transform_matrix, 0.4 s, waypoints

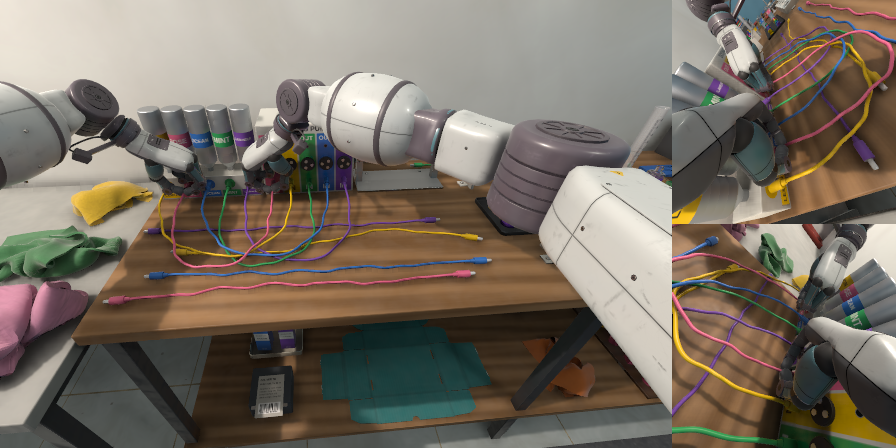R 937 100 836, 21 -11 -97, 15 99 -8, 0, tips 25 48 134, 28 65 136, 9 56 79. L 938 312 837, 21 3 -98, -10 100 1, 0, tips 24 -48 134, 28 -66 135, 9 -54 89. Base. Head -5 38. Camera 258 -7 1249, 79 -6 -62, -8 -100 0
right matrix: -0.966 0.153 0.207 0.937 0.133 0.985 -0.107 0.100 -0.220 -0.076 -0.972 0.836; gripper: 0.000; thumb: 0.025 0.048 0.134; index: 0.028 0.065 0.136; middle: 0.009 0.056 0.079
left matrix: -0.972 -0.098 0.213 0.938 -0.094 0.995 0.026 0.312 -0.214 0.006 -0.977 0.837; gripper: 0.000; thumb: 0.024 -0.048 0.134; index: 0.028 -0.066 0.135; middle: 0.009 -0.054 0.089
base: 0.000 0.000 0.000
head: -0.080 0.666

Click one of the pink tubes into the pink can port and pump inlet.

right matrix: -0.962 0.107 0.251 0.955 0.082 0.990 -0.111 0.096 -0.261 -0.086 -0.962 0.836; thumb: 0.028 0.068 0.122; index: 0.032 0.046 0.124
left matrix: -0.975 -0.069 0.211 0.954 -0.063 0.997 0.035 0.313 -0.212 0.021 -0.977 0.835; thumb: 0.024 -0.054 0.131; index: 0.028 -0.063 0.134; middle: 0.009 -0.054 0.088
base: 0.000 0.000 -0.001
head: -0.079 0.666
